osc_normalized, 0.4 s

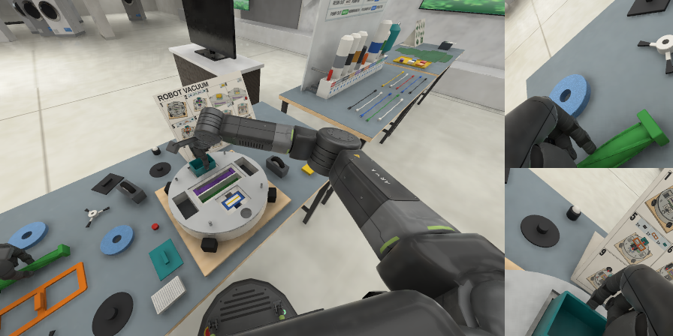R 546 79 934, -1 -1 -100, 87 50 -1, 32, tips 16 14 124, 15 78 126, 6 45 62, -10 43 56, -22 41 51. L 316 567 844, 0 0 -100, -88 -47 0, 13, tips 15 -26 125, 15 -63 126, 7 -44 74, -10 -41 66, -22 -40 59. Base. Head -11 46. Camera 91 -13 1378, 65 -14 -75, -20 -98 1

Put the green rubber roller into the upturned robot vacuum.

[-0.006, 0.001, -0.046, -0.001, -0.014, 0.000, 0.65, 0.000, 0.000, 0.000, 0.000, 0.000, 0.000, 0.000, 0.000, 0.000, 0.000, 0.000, 0.000, 0.000, 0.000, 0.000, 0.000, 0.000, 0.000, 0.000, 0.000, 0.000, 1.00, 0.005, -0.078, -0.027, 0.012, 0.060, -0.021, 0.005, -0.004, -0.029, 0.000, 0.000, -0.026, 0.002, 0.001, -0.015, 0.000, 0.000, 0.000, 0.000, 0.000]
